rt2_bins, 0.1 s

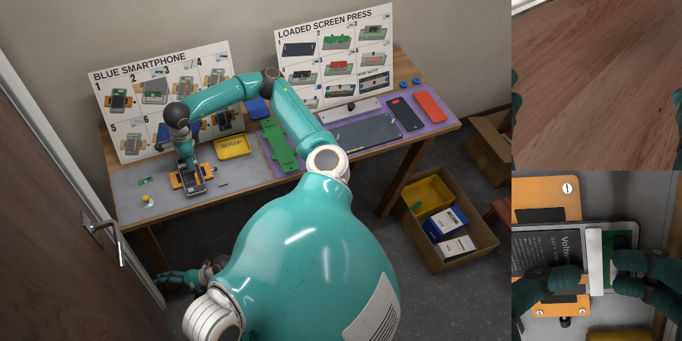R 498 -86 823, 0 -1 -100, 86 -51 0, 24, tips 0 -21 129, 12 20 130, -12 20 131. L 313 204 593, 47 53 -71, -80 -8 -59, 126, tips 0 75 145, 12 -74 147, -12 -74 147. Base. Camera -115 340 1903, 34 -42 -84, -77 -63 1

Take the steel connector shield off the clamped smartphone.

0 128 128 128 128 128 128 210 128 130 128 128 126 128 128 126 128 128 128 128 128 128 128 0 128 128 128 128 128 128 128 128 128 128 128 128
